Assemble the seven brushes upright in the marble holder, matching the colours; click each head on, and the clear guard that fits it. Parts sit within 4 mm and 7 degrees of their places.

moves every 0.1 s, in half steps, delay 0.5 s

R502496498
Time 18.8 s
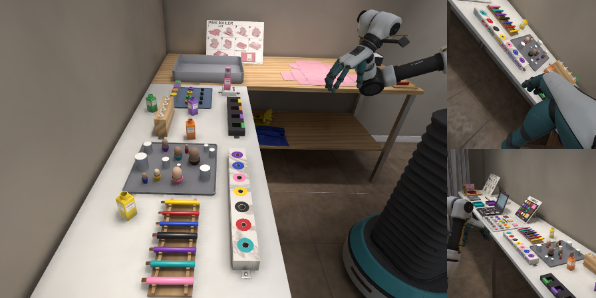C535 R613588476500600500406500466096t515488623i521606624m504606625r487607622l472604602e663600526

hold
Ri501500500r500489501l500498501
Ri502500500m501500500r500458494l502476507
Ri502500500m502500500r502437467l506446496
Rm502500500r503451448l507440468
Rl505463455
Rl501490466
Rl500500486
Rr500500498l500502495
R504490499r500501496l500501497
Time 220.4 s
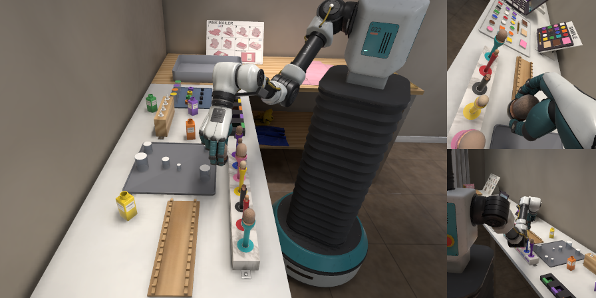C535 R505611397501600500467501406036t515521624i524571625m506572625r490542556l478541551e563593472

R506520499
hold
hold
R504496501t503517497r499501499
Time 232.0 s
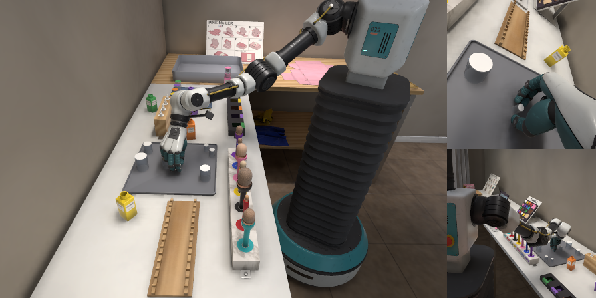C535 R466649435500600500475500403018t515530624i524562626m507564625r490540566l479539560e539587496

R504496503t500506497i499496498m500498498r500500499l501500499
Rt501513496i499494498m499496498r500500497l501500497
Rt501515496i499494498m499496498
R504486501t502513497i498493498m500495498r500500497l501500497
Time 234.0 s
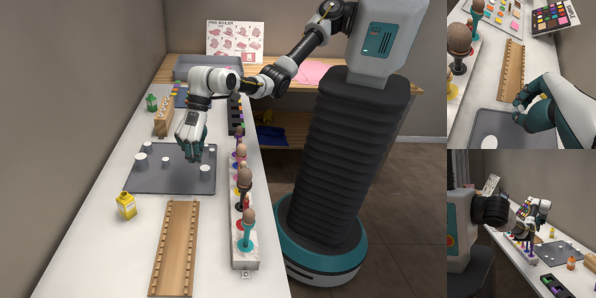C535 R488616404504600506466507406007t515535624i524556626m507558625r490541556l478541551e550585475

R576470417493512505500
R573490425493512507500
R561512437493512507500
R544528454495508505500
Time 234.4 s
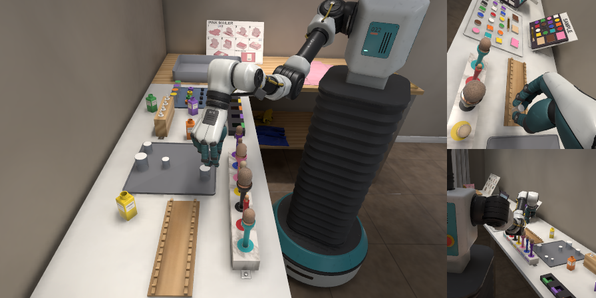C535 R501607387504600503460505408007t515535624i524556626m507558625r490543556l478542551e560581463

R526534476497504504500
R511526492498502502500
R504512501
hold
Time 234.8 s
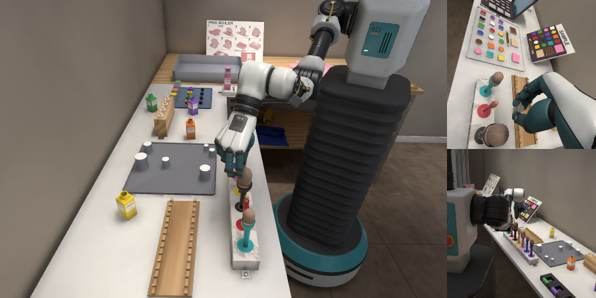C535 R514604373500600499453500412007t515535624i524556626m507558625r490543556l478542551e569578456

hold
R504496501
R504498501
R504508501
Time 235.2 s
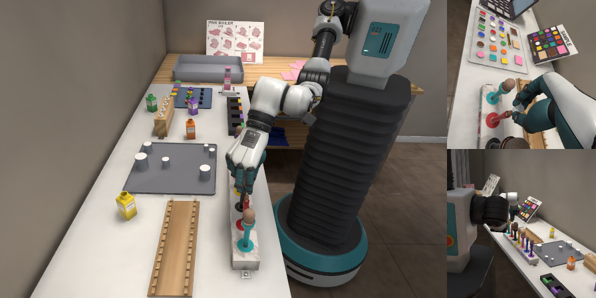C535 R518611368499600497450497413007t515535624i524556626m507558625r490543556l478542551e575580454

R506518503
R506522503
R504516501
R502514500
R502512500
R502506502
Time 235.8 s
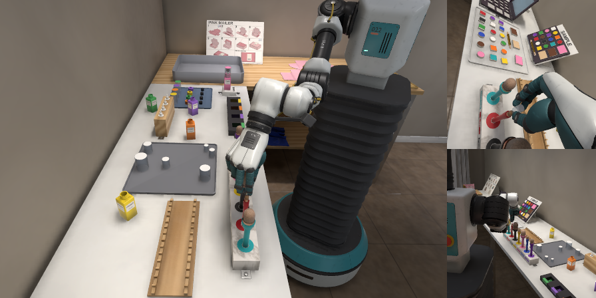C535 R519612368499600497451497413007t515535624i524556626m507558625r490543556l478542551e575581455

hold
R504498503
hold
hold
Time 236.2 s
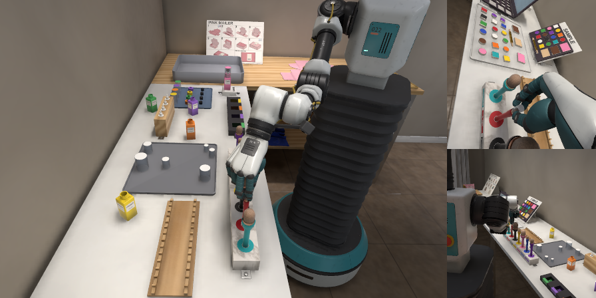C535 R519616368499600497451497413007t515535624i524556626m507558625r490543556l478542551e575582455

hold
Rt502507498i499495498m500497499
Rt500502500i500498500m500499500
Rt500499500i500501500m500501500
Rt500497500i500503500m500503500
Rt500497500i500504500m500504500
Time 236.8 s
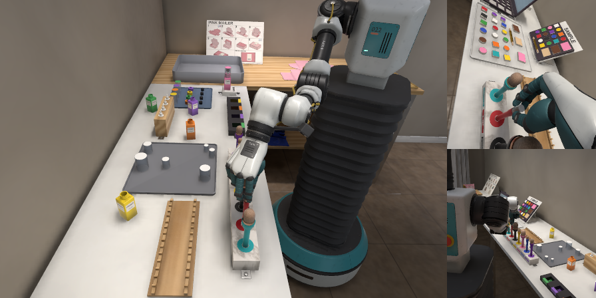C535 R519617368499600497451497413007t515535624i524556626m507558625r490543556l478542551e575582455

hold
Ri499504500m500501500r500498502l500499502
Rr500499504l500499503
R502492500r500497505l501498505
R502480500502500498500r500499506l501499503
R502466500507500497500r500500504l501498503
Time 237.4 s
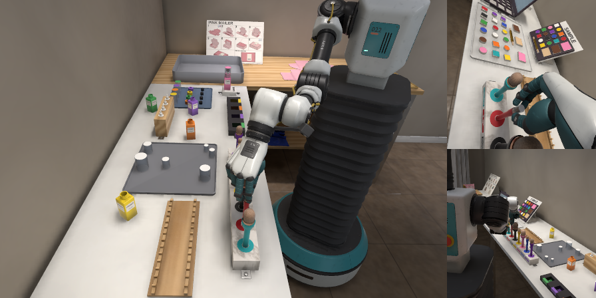C535 R519617368499600497451497413014t515532624i525560626m507561625r490543556l478542551e575582455

R500470500m500501500r500501503l501499503
Rr500500502
Rr500500502l500500502
hold
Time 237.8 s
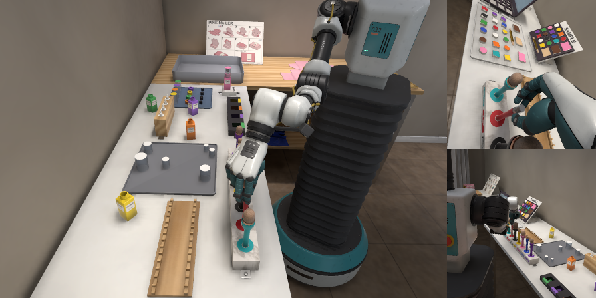C535 R519617368499600497451497413016t515531625i524563626m507562625r490540560l478540555e575581455

R504496501r500500501l500500501
Rt500506500i500493499m500495500
hold
Rt500506500i500494500m500495500
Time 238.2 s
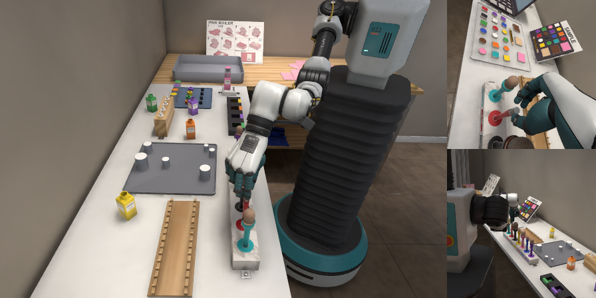C535 R518613368500600500451500413017t515531625i524563626m507563625r490541565l479539559e574578454

Rt500505500i500495500m500495500
Rt500505500i500495500m500495500
Rt500506500i500495500m499500500
Rt500506498i499498499m499498499
Rt501511495i498495497m499493497r500500497l501500497
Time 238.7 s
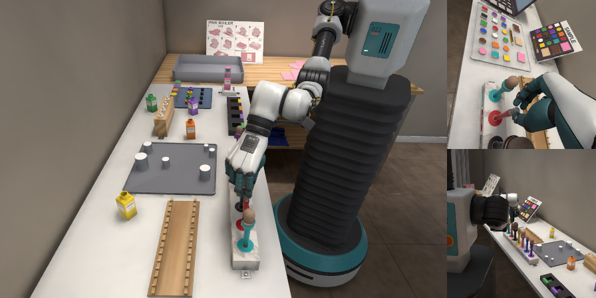C535 R519613368500600500451500413006t515537625i524556625m507558625r490541566l479539559e574578454

R502502502t501513495i498493497m500492497
R502512502t501510497i499495499m500493498r500500497
R504520503t501512496i499494498m500493497r500500497l501500497
R505530505t501514495i499494498m499492497
